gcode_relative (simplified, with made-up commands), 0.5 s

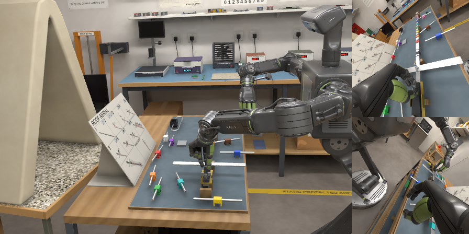R 298 -255 125, -1 0 -100, -1 100 0, 32, tips 15 23 124, 24 71 125, 7 71 126, -10 40 66, -21 39 59. L 480 205 91, -1 1 -100, -42 91 1, 16, tips 18 -31 125, 24 -62 126, 6 -61 125, -10 -40 66, -21 -39 60. Base. Camera 378 1431 683, 15 -94 -31, -99 -14 -5

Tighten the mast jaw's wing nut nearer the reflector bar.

T1 G91 G1 X0.0 Y0.0 Z0.0 A0.0 B0.0 C0.0 S32.8
T2 G91 G1 X0.9 Y-0.8 Z0.1 A-0.5 B-0.4 C-6.9 S0.8
T2 M100 (thumb) -3.3 -1.9 -0.8
T2 M100 (index) -1.1 2.4 -1.0
